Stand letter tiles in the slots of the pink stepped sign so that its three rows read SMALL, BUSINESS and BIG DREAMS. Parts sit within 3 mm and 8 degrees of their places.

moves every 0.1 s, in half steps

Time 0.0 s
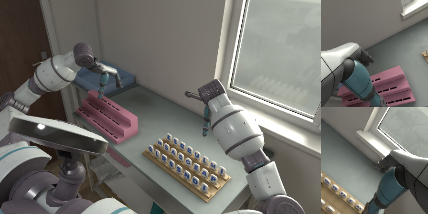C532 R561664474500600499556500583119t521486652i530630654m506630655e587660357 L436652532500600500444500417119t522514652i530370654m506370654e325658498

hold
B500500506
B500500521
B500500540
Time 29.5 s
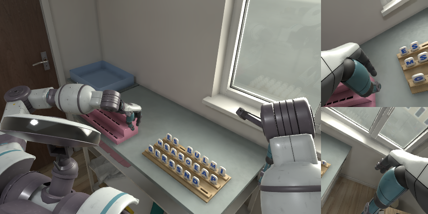C532 R583623369500600500581500559119t521486652i530630654m506630655e563646269 L471695510505600508445510417007t522462653i524422654m509446593e339652501

L592556429e610516528
L582546438e598514521
L560538452
L540524469
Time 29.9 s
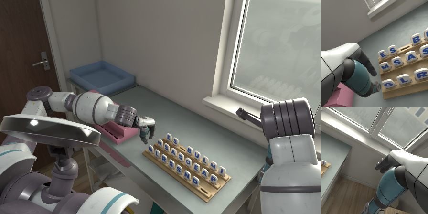C532 R583624369500600500581500559119t521486652i530630654m506630655e563646269 L488705497505600508445509417007t522462653i524422654m509446593e360655506

L517510486
hold
hold
hold
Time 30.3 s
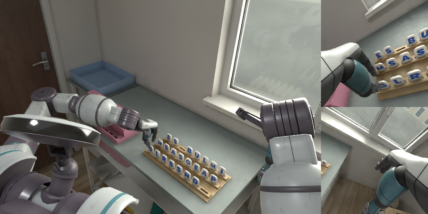C532 R583623369500600500581500559119t521486652i530630654m506630655e563646269 L490706495505600508445510417007t522462653i524422654m509446593e363656506

hold
L502500501
L501510498
L500530496
L498544495501500498500t500497500i500501500
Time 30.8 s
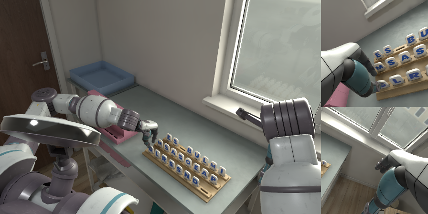C532 R583624369500600500581500559119t521486652i530630654m506630655e563646269 L490708495505600508445510417007t522462653i524422654m509446593e363657506

L499544497t500496500i500503500e497520501
L498530499e503510499
Lt499496500i500503500
Lt499496500i500503500
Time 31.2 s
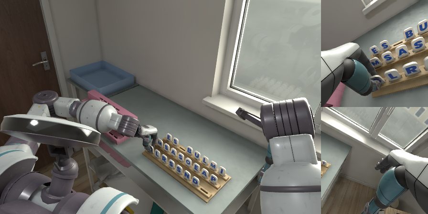C532 R583624370500600500581500559119t521486652i530630654m506630655e563646270 L490715495506599509445510417002t522458653i524425654m509446593e363660506

hold
Lt500496500i500503500
Lt500496500i500503500
L500492500t500496500i500503500
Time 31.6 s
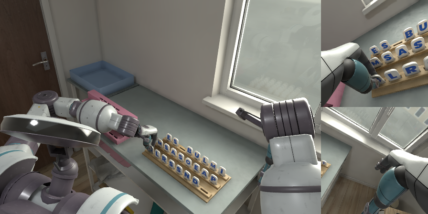C532 R583624369500600500581500559119t521486652i530630654m506630655e563646270 L490715495506599509445510417000t521453653i524428655m509446593e363660506

L500476500t500501500i500502500
L499448502t501495498i501505498m500500499
L499420502t501488496i502511496m500501496e502454496
L490408509t502482493i503515494e487448494
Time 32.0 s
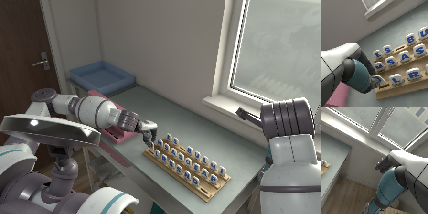C532 R583624370500600500581500559119t521486652i530630654m506630655e563646270 L490705495506599509445511417000t522452653i525430654m509446592e362655506

L474416519t502484494m500500496e469454491
L447436540m500500496e438470486
L418456562m500500496e400488480
L397472577m500500496e377504472
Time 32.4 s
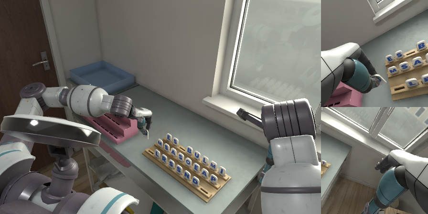C532 R583624369500600500581500559119t521486652i530630654m506630655e563646269 L480692502506599509445510417000t522451652i525430654m509446586e350649504

L389478585500500500500m500500496e374506464
L388482582e376512459
L390482583m500500496e385512454
L390490583e393514451
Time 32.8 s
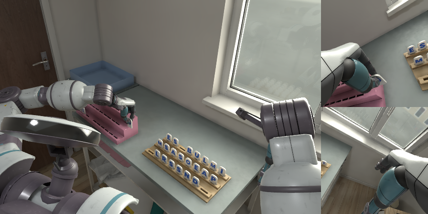C532 R583624369500600500581500559119t521486652i530630654m506630655e563646269 L457687519506599509445510417000t522451652i525430654m509446582e325651496

L391496585e400516450
L389502585m500498498e411516448
L389506585e416520448
Re500496500 L389506585e424514449
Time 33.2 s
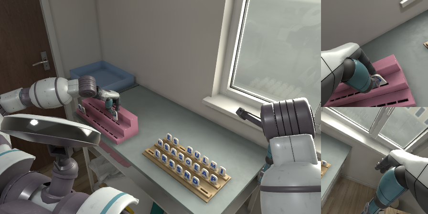C532 R583623369500600500581500559119t521486652i530630654m506630655e563646269 L435687537506599509445510417000t522451652i525430654m509444579e306654485

L390512583e436520452
L391508585e440510452
L390518583
L392516584503498499500
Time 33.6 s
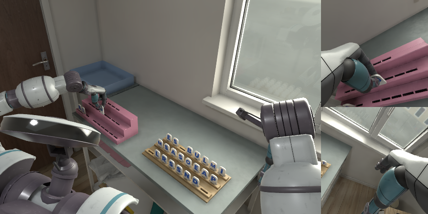C532 R583624369500600500581500559119t521486652i530630654m506630655e563646269 L412690554505599508445510417000t522451652i525430654m509444578e293657476

L392522584
L396522579
L405520572e480504480
L425516557
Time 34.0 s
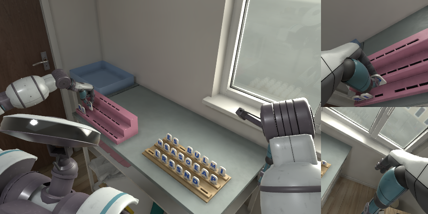C532 R582623369500600500581500559119t521486652i530630654m506630655e563646270 L391694570506599509446511417000t522451652i525430654m509444578e287660470

L447510540
L471506522
L487504510
hold
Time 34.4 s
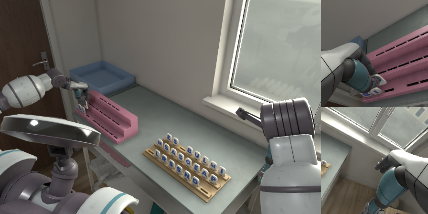C532 R583624369500600500581500559119t521486652i530630654m506630655e563647270 L383696576506599509446511417000t522451652i525430654m509444578e286660469

hold
hold
L501524498500498500500
L500548496503498499500
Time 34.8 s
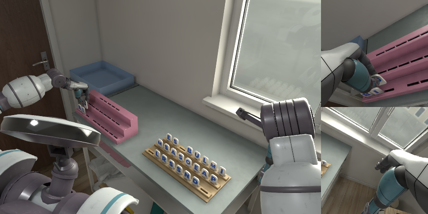C532 R583624369500600500581500559119t521486652i530630654m506630655e563647270 L383697576506599509446511417000t522451652i525430654m509444578e286661469

L500562496
L499558497
L500546500
L500534500t502489496i501511496
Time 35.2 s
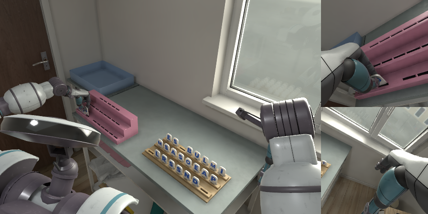C532 R583624369500600500581500559119t521486652i530630654m506630655e563647270 L383709575506599510446512416000t522451652i525430654m509444578e285664468

L500526500t501496499i500504499
L500524500t500501500i500499500e500498500
L500516500
Li500499500
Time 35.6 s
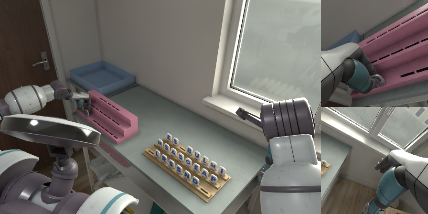C532 R583624369500600500581500559119t521486652i530630654m506630655e563646270 L383713575506599510446512416000t521452653i525429654m509444578e285664467

Lt500501500i500499500
Lt500503500i500497500
hold
L500496500t500503500m500500501
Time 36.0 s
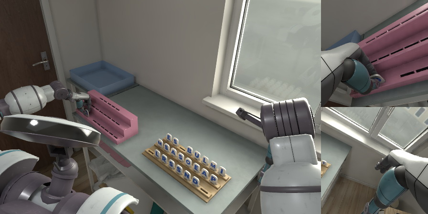C532 R583624369500600500581500559119t521486652i530630654m506630655e563646270 L383713575506599511446512416000t521455653i525426654m509444578e285664467

L500478500t500504500i499499500m500501507
L503456499t500504500i499498500m500502509
L513440490t500505500i499497500m500503507
L527438477m500502505
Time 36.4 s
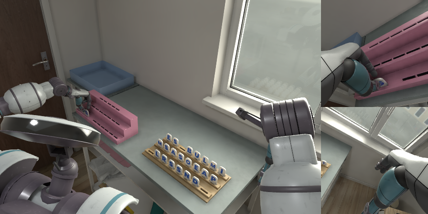C532 R583623369500600500581500559119t521486652i530630654m506630655e563646270 L384706575506599511447512416004t521459653i524424654m509446587e285663468

L558456451t500502501m500501504
L586478428e513490515
L603492414497500501500m500499502e523490523
L609492410m500499502e528492530
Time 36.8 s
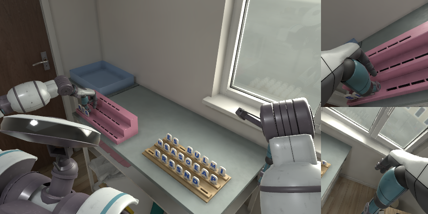C532 R583624369500600500581500559119t521486652i530630654m506630655e563646270 L399700562506599510447512416006t521461654i524422654m509447591e287661470

Re500498500 L610492408e534492537
L610496408m500499502e543496541
L609492410e551488544
Re498500499 L610498408e560490548
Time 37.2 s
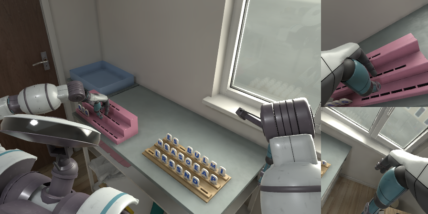C532 R583624369500600500581500559119t521486652i530630654m506630655e563646269 L422699543506599510447512416007t521461654i524422654m509446593e296659478

L610494408e566488553
L610500408499502502500e577494558
L611496411e590488559
L610498408e601486559
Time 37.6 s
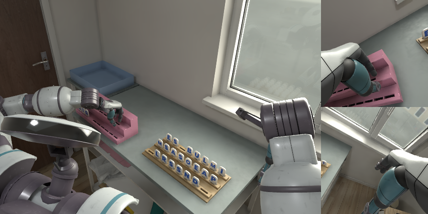C532 R583624370500600500581500559119t521486652i530630654m506630655e563646270 L444698524506599510446512417007t521461654i524422654m509446593e311657489

L610500408e606486557
L610502408e620488555
L609502410e629490550
L610504408e636488544
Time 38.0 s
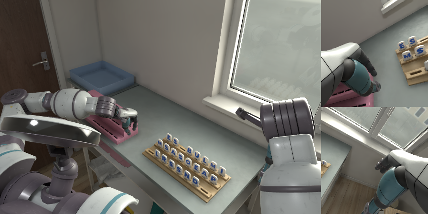C532 R583624369500600500581500559119t521486652i530630654m506630655e563646270 L467698506506599510446512416007t521461654i524422654m509446593e335655500

L610504408497502501500e639486537
L610506408e647484527
L610506408e651488518
L610506408e655494509
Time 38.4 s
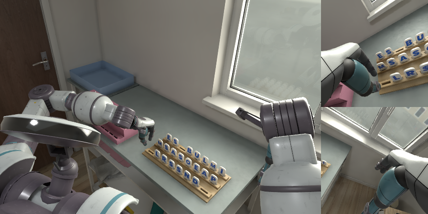C532 R583623369500600500581500559119t521486652i530630654m506630655e563646270 L489699487505599509446510417007t521461654i524422654m509446593e365652506

L609506410e653494499
L610508408e656494487
L610506408e651494479
L608508407e649500469
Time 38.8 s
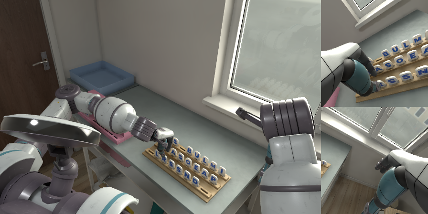C532 R583624369500600500581500559119t521486652i530630654m506630655e563646270 L511700468505599509446510417007t521461654i524422654m509446593e397650504

L609510410e644500460
L608512412e639502452
L599520419e622506451
L586522428e601514454
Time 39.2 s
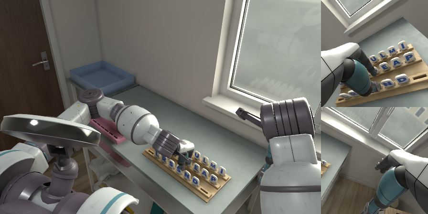C532 R583624369500600500581500559119t521486652i530630654m506630655e563646270 L533703450505599509446510417007t521461654i524422654m509446593e425651495

L563522447e572512464
L539516465
L518506484
hold
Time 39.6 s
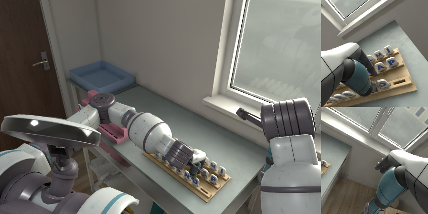C532 R583624369500600500581500559119t521486652i530630654m506630655e563647270 L543706441505599509446510417007t521461654i524422654m509446593e437653488

hold
hold
hold
L502500501
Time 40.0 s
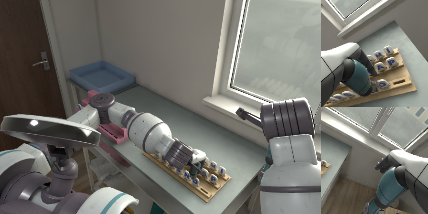C532 R583624369500600500581500559119t521486652i530630654m506630655e563647270 L543706441506599509446511417007t521461654i524422654m509446593e437653489

L502510501
L504530502497500501500
L502542501t501495500i500501501
L501542503t501494500i500503501
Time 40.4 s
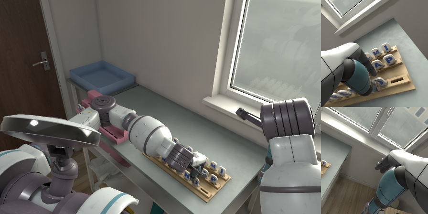C532 R583624369500600500581500559119t521486652i530630654m506630655e563647270 L543712442505600508445509417004t521459654i524423655m509446593e437656489

L500530500t500494499i500504500e500510500
Lt500494500i501506500
Lt500495500i501506500
Li501505500
